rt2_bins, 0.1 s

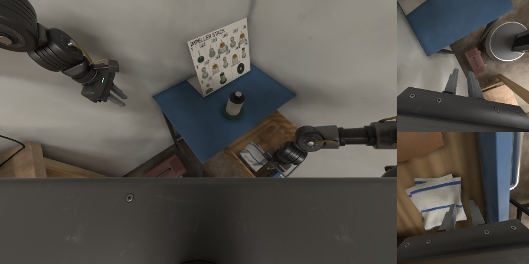R 297 -361 733, 4 2 -100, -81 -59 -4, 30. L 459 287 1052, 14 -21 -97, -99 6 -16, 22. Base. Head 0 62. Camera 115 0 1440, 47 0 -88, 0 -100 0

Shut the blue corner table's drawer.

0 128 126 138 130 126 128 186 128 128 128 128 128 128 204 128 128 128 128 128
